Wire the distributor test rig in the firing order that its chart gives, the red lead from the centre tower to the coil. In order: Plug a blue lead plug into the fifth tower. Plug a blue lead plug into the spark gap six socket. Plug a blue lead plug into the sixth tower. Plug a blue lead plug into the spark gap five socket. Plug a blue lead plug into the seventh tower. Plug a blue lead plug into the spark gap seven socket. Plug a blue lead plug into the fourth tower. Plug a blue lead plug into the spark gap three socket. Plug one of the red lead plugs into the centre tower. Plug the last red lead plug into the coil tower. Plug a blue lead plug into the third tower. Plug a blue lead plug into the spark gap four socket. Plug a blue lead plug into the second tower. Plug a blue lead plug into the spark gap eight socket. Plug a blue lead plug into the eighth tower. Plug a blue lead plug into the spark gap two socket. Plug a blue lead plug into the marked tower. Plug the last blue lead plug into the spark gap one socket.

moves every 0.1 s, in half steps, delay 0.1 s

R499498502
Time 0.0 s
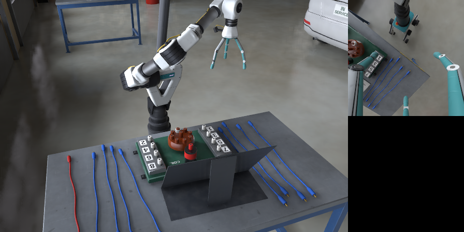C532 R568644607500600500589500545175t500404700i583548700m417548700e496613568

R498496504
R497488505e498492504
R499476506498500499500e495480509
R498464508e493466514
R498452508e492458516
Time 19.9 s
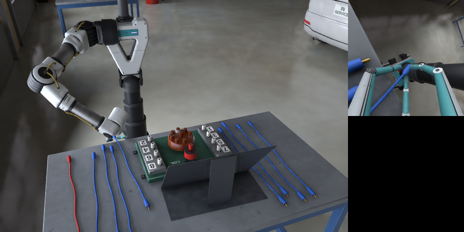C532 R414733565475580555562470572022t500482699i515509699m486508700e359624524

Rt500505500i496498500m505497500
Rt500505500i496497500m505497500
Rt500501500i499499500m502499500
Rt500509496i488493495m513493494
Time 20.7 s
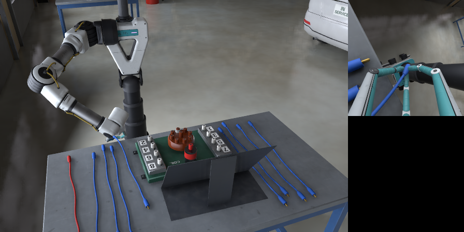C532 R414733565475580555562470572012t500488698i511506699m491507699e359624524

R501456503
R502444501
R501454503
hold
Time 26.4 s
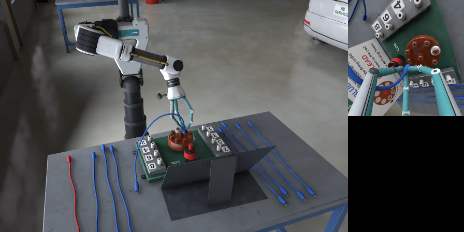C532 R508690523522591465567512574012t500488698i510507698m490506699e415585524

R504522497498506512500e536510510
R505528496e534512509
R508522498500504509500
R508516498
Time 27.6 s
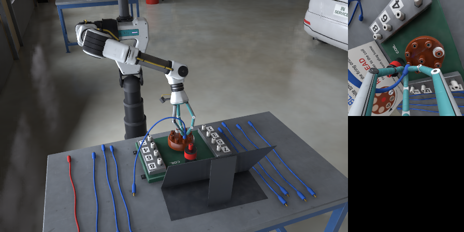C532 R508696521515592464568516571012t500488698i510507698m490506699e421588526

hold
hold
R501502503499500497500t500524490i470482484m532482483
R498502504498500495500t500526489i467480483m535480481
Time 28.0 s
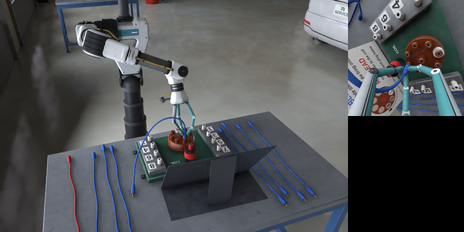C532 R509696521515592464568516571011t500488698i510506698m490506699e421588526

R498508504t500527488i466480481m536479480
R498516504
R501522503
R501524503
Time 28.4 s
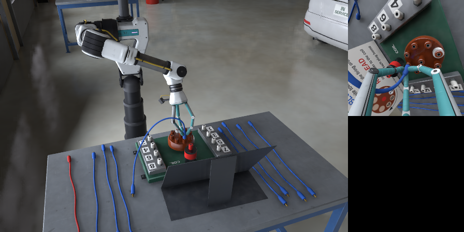C532 R508697522518592464568515571011t500488697i510506698m490506699e421588525

R501528503
R501532503500500500500
R502530501
hold
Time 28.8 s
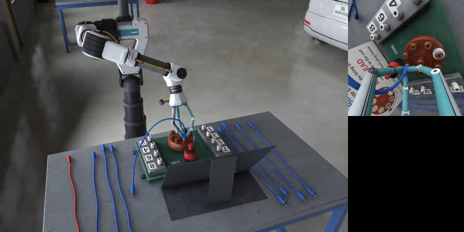C532 R508698522518591463569515571011t500487697i509505697m489504699e421590525

R502514501
R502506501
R501500498
R503494499
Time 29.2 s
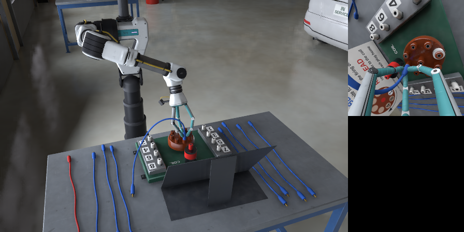C532 R508698522518591463569515571011t500487697i510506697m489505699e421590525

hold
R502496501
hold
hold
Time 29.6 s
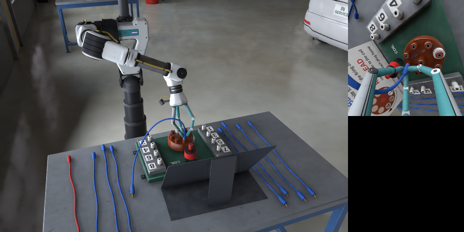C532 R508698522518592464569515571011t500488697i510506698m490505699e421589525

hold
Rt500524490i469482484m532482482
Rt500512496i483490493m517490492
Rt500498501i501500500m499501499
Rt500493502i507504501m493504500
Rt500492502i507504501m492504501
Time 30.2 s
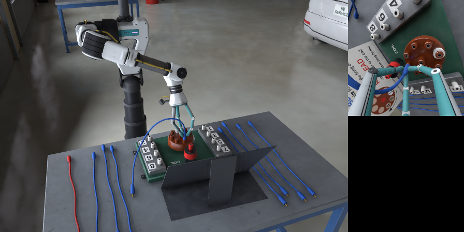C532 R508698521518592464569515571015t500486698i512507698m488507699e420589525

R501500503i506503501m494504501
Rt500498501i502501501m498501501
Rt500501500
Ri499499500m501499500
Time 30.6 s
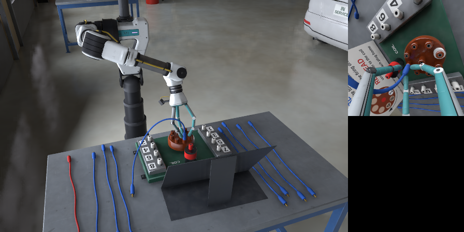C532 R508698521518591464569515571030t500479700i518511700m482511700e420589525

hold
R501494507
R498488517
R490476531
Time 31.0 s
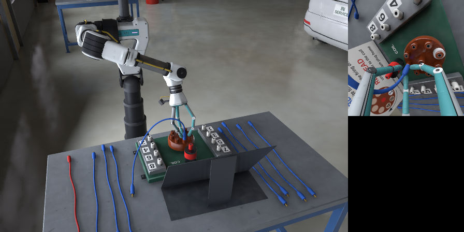C532 R508698522518591464569515571027t500480700i518510700m483510700e420589525

R482466547e497468505
R464460551t500495500i504503500m496503500
R444462543
R416472521t500496500m496502500
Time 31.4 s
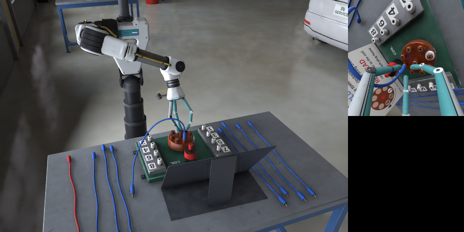C532 R503692529518591463568515571035t500476700i521512700m480512700e418583526

R391482497e406470482
R373490480e385472482
R366494472e372476484
R364496471499498502500e369478492
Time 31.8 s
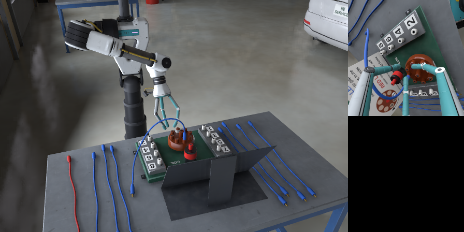C532 R484690527518591463569515571038t500475700i522513700m478512700e401578523

R365496469498496504500e369482499
R366498467494492508500e366496501
R368500462487484511500e361510506
R377504451484478514500e361526510
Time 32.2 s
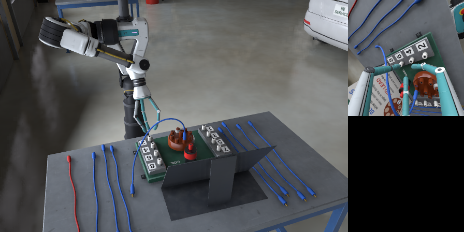C532 R461689521518591461565519574038t500475700i522513700m478512700e378576522

R387510436480474517500e370534515
R404516417478472520500
R423524402477472522500
R448528389477472522500e461508509
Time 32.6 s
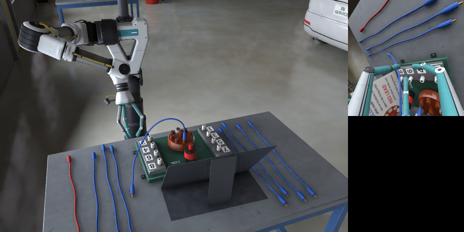C532 R446691510516588455552531579038t500475700i522513700m478512700e363580524

R469534379477472522500
R488536374479472523500e499534493
R500540371479472523500
R508538373479474523500
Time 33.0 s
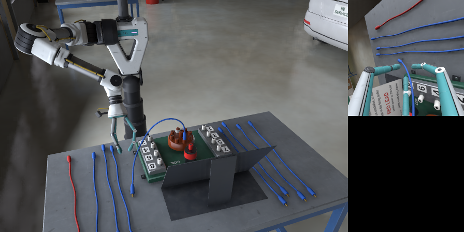C532 R440697489513584447534546582038t500475700i522513700m478512700e359582525

R513538378479474523500e532544483
R513536398480476521500e524548485
R510534430484482517500e520546488
R505530473488488510500
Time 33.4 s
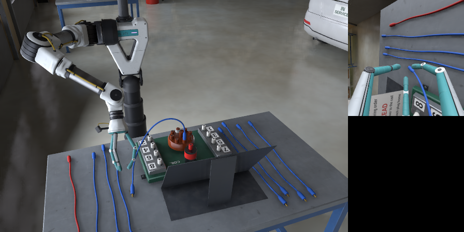C532 R442704468511579439514559579038t500475700i522513700m478512700e364591521

R502524513493494505500
R502520535
R502514539
R500508530
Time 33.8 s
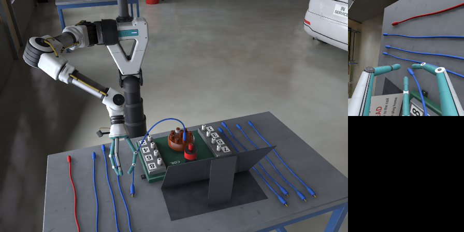C532 R442708470511577437511562578038t500475700i522513700m478512700e365595521

hold
hold
hold
hold
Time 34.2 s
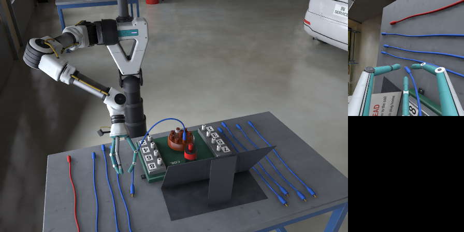C532 R442709472511577437511562578038t500475700i522513700m478512700e365595521

R507506495499500497500
R516514483499502493500
R529530466499504486500e510534494
R539542453497506480500e514550494
R540554455498506478500e516560495
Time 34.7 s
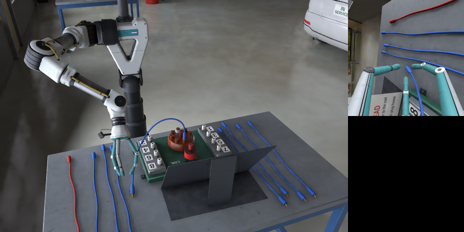C532 R444712469514576437515561577038t500475700i522513700m478512700e367600520

R533558468497504480500t500501500i500499500m501500500e513566498
R522556489499504486500e512558499
R512552507t500502500i498499500m503499500e509548500
R506540514t500505498i494497498m506497498
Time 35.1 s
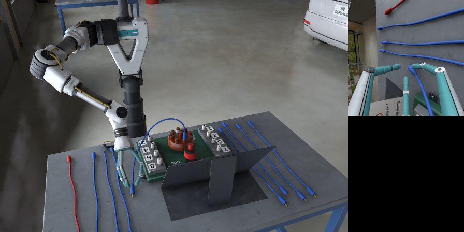C532 R450721463519574436523560576036t500476700i522512700m479512700e369609520

R501526514t500502500i498499500m502499500
R500514509i499499500m501499500
R501508507t500504500i495497499m505497499
Rt500502500i499499500m501499500
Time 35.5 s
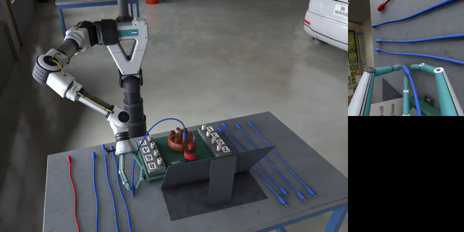C532 R450726465520574436524560576030t500478699i519510699m482511699e369612520

Rt500503499i497499499m503498499
Rt500500501i501501501m499501501
Rt500504500i498500501m503498500
Rm502499501
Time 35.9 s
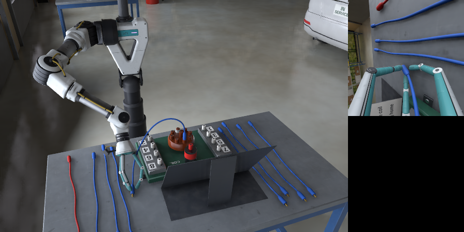C532 R450726465520574436524560576022t500482699i515508698m485509699e370613520

Rt500505500i497499501m503498501
Rt500504500i496498500m503498500
Rt500499500i496498500m505497500
Rt500501499i499499499m502499499
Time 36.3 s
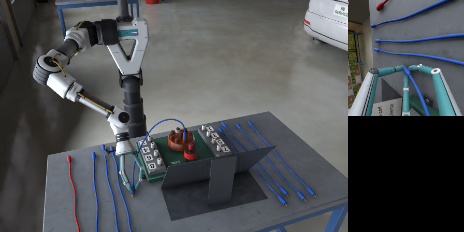C532 R450726465520574436524560576017t500486700i512507700m487508700e370613520

Rt500507498i493496497m508495497
Rt500513496i487493495m514492494
Rt500515495i483491493m518490492
Ri483491493
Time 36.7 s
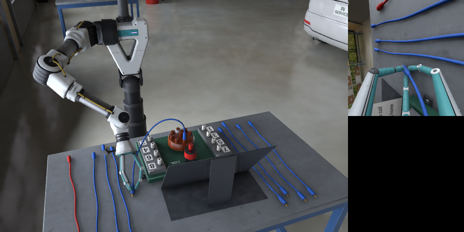C532 R450726465520574436524560576013t500488699i511506699m488507700e370613520

R501492503
R501482503t500512496
R501464503m518489492
R502446501e488466501
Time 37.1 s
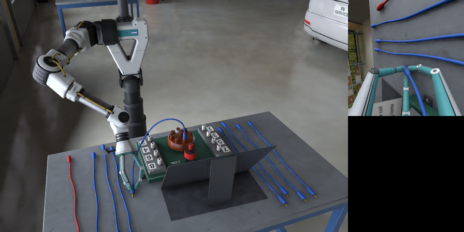C532 R450726465520574436524560576012t500489698i511506699m488507699e369612520

R503448504e491462500
R503462504
hold
hold
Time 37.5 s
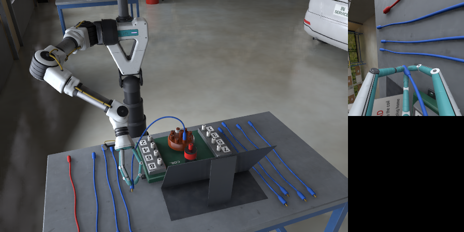C532 R450718465520574436524560576012t500488698i511506699m488507699e368607520

hold
Ri482492493
hold
R503494506504500497500
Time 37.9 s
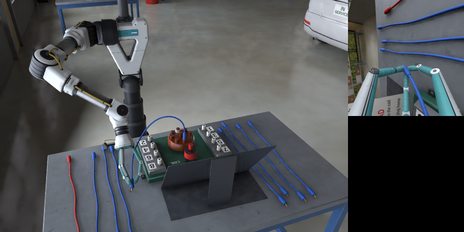C532 R450718465520574436524560576012t500488698i511506699m488507699e368606520

R508488511511502497500
R514476521522506493500
R520468531530508491500
R525460538537510490500
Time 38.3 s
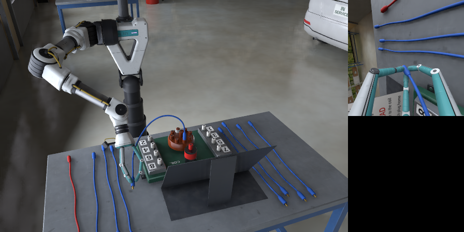C532 R451716468520578441527554580012t500488698i511506699m488507699e367605520

R526458541541512488500
R528456542542512488500e491474504
R529458543545512488500e489482503
R529458543544512489500
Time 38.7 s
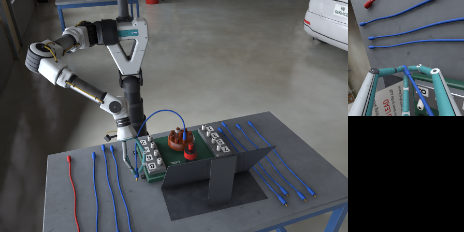C532 R456710476522589460536530588012t500488698i511506699m488507699e365599520

R530456541546514490500
R529460543545514492500
R529458543545514492500
R527460544545514492500
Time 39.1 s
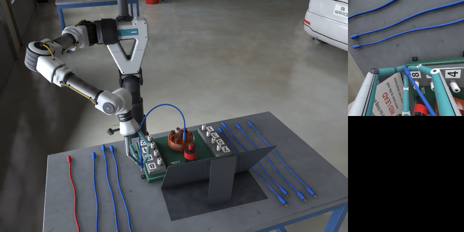C532 R460705483524595479544509590012t500488698i511506699m488507699e365598520

R527460544546514495500
R528462542545516497500
R529462543545516497500i482493493
R531462544544514498500
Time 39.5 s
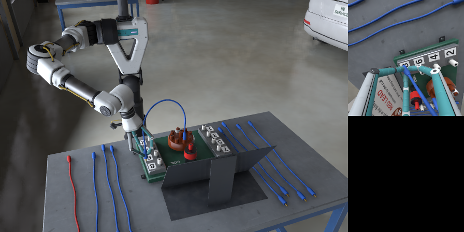C532 R465698492526596504552482583012t500488698i511506699m488507699e366602520

R529462543546514499500
R528466542543512500500
R529474540540512501500
R528492537531510501500
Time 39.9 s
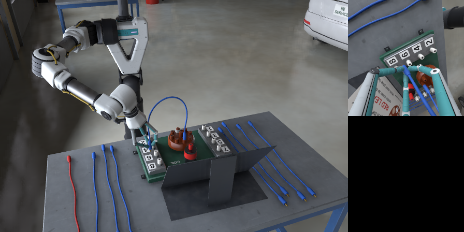C532 R469692500527593526558463572012t500488698i511506699m488507699e371605519

R525508534521508500500
R520518526512504499500
R513518518m518491493
R509512509
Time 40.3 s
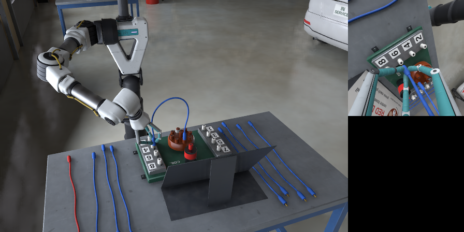C532 R473694505528590533560456567012t500488698i511506699m488507699e373608519

hold
R503502504
hold
hold
hold
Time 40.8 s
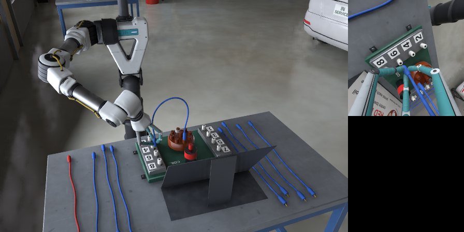C532 R473695505528590534560456566012t500489698i511506699m488507699e374610519

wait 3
R499510502
R497522501
R499526502
R504520502501500498500
R509514505
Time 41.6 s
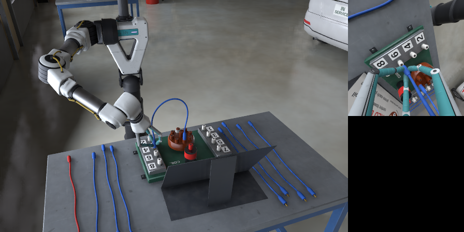C532 R473699505529590534560456566012t500489698i511506699m488507699e374612519

R511512506
R509512505
R505510503t500511497i481493493
hold
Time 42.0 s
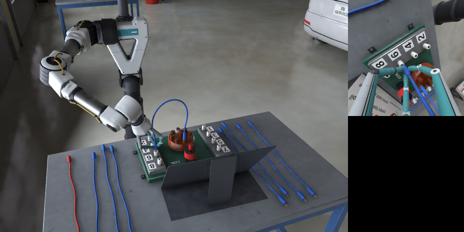C532 R474701505529589534560455566012t500489698i511506699m488507699e375613519

R501504503
hold
hold
hold
R501500503t500518493i472487487m529484486
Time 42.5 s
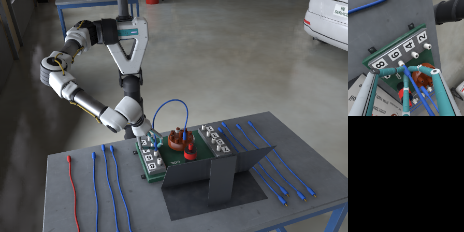C532 R474701505529589534560455566012t500489699i510507699m488507699e375614519

R499502502499500497500t500525489i464481480m538479479
R499508502t500525489i463481480
R499516502i463481480m539478479
R501522503m539478478
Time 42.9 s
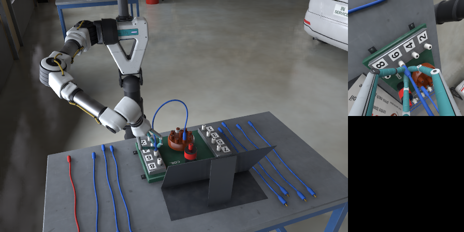C532 R474702505530589534559454566011t500491697i510507698m488508699e375614519

R501528503
R501528503m538478479
R499530502
R499528502t500521492
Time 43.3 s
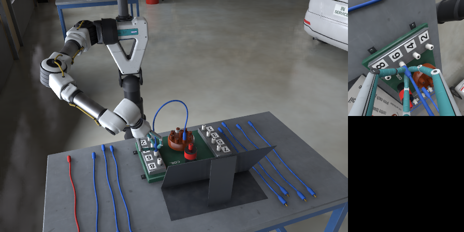C532 R474704505531589534559454566011t500492697i510508698m488509699e375616519

Rt500524490i465478481m537477480
R501514503
R503506504
R503498504
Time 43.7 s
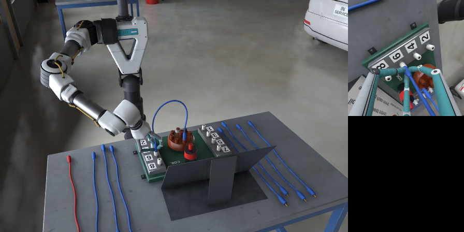C532 R473704505531589534559454566010t500493696i510508699m489509699e375616519

R503494506
R502492505
hold
hold
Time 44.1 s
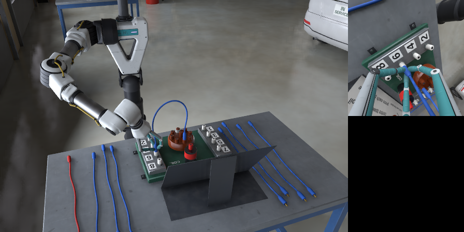C532 R474704505530589534559454566010t500492697i510507699m488508699e375616519

R503496504
Rt500526488i465480481m537479480
hold
Rt500513495i482490492m520489492
Rt500500501i500499500m500499500
R501498503t500499500i501500500m499500500
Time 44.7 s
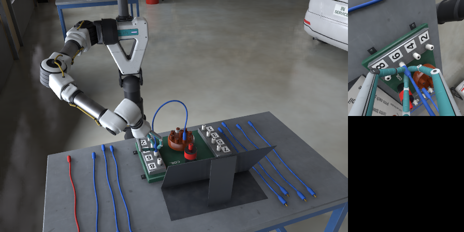C532 R474704505530589534559454566012t500491697i510507699m488508700e375615519

Rt500499500i501501500m499501500
R498496499t500499499i501501500m499501500
R493488492t500499499i501501499m498501499
R481476481t500495500i504502500m497502499
R466466471t500494501m498501499
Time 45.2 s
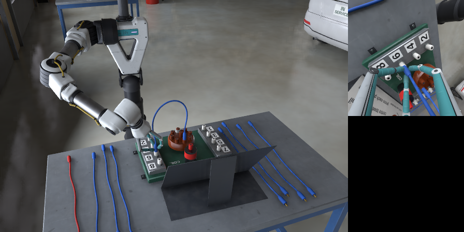C532 R473703505530589534559454566017t500488697i513508699m485509700e374615519

R450464476498500504500t500497501i501500500m500499500
R437470496498500508500t500499501
R428484530496498512500t500499501i500499500e441464509
R419498563494498515500
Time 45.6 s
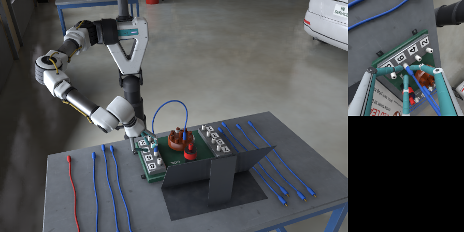C532 R466698501529590533560456567023t500483699i516509699m484509699e369612520

R414510586493498517500
R410516597492500519500
R410518602494500520500
R412518603493498521500
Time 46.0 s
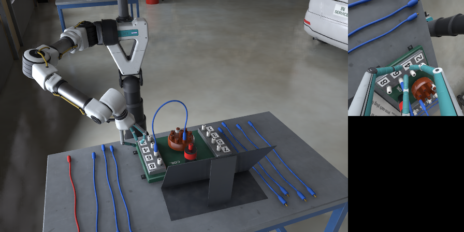C532 R452700512521593530563463569024t500482699i516509699m484509699e357606522

R411520604493498521500
R411520604493498521500
R411520604493498521500e451476524
R413520604494498520500
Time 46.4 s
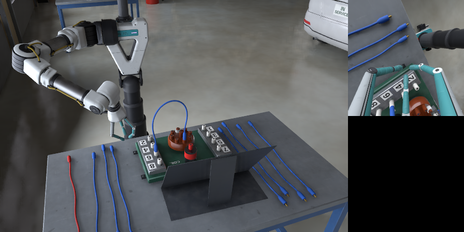C532 R436703528511596526566474570024t500482699i516509699m484509699e347602526

R416520603494498520500
R420520600494498520500
R428518589495498518500
R446514569495500513500
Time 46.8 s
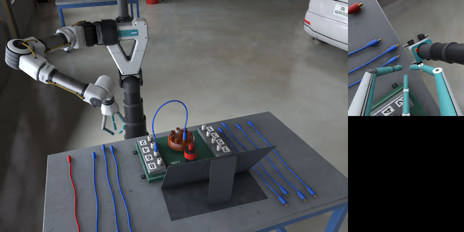C532 R419708546499598521568485572024t500482699i516509699m484509699e339599530

R465508545497500510500
R482504525
hold
hold
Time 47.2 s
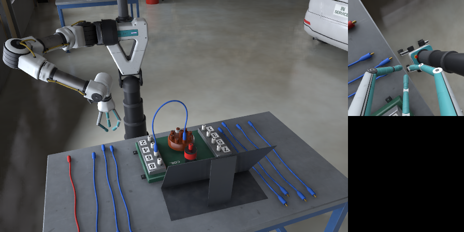C532 R413709553494598519569490572024t500482699i516509699m484509699e338599531

hold
hold
B500501500
B500506500
B499513500
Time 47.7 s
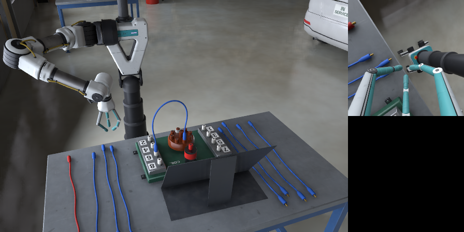C532 R412709553494598520569490572024t500482699i516509699m484509699e338599531

B498520500
R509496505 B498526500
B498533500
B497539500
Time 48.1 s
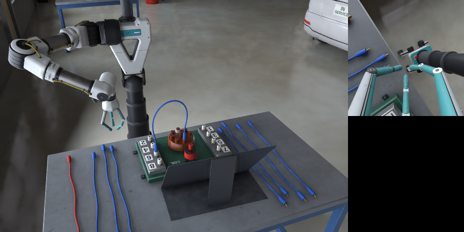C532 R421709556494598520569490572024t500482699i516509699m484509699e350599533

B496544500
B496549500
B495555500
B495559500
